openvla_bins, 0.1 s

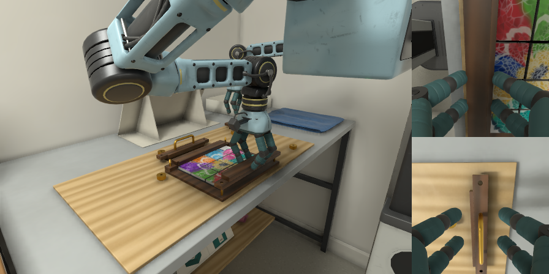R 128 -113 1007, 1 94 34, 69 -25 68, 39, tips 19 -28 131, 19 28 131, -19 28 131, -19 -28 131. L 116 58 625, 1 94 34, -72 -23 65, 24, tips 18 19 130, 19 -21 131, -19 -21 131, -19 19 131. Base. Camera 332, -1 -94 -34

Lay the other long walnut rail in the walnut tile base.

128 128 128 128 128 128 90 128 128 128 128 128 128 128 128 128 128 128 128 128 130 129 128 128 128 19 128 128 128 128 128 128 128 128 128 128 128 128 128 128 128
